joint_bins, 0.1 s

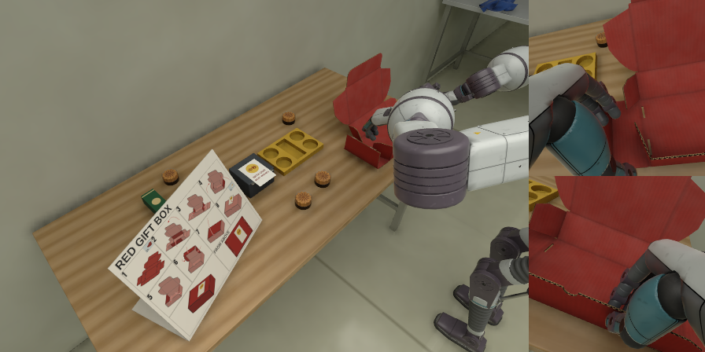R joints 67 51 -79 129 18 -69 90, 548 -64 842, 2 27 -96, 100 -2 1, 0, tips 23 49 151, 30 65 152, 7 66 151. L joints 108 63 -111 131 39 -59 104, 572 170 920, -5 -31 -95, -97 -21 12, 69, tips 21 -13 153, 30 -103 155, 6 -103 155. Torso joints 496. Base. Camera 188 1099 1697, 52 -46 -72, -69 -72 -4

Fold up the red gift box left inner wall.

128 128 128 128 128 128 128 0 128 128 128 128 128 128 128 128 128 129 129 126 130 121 133 120 139 128 128 128 128 128 128 128 128 128 127 128 128 128
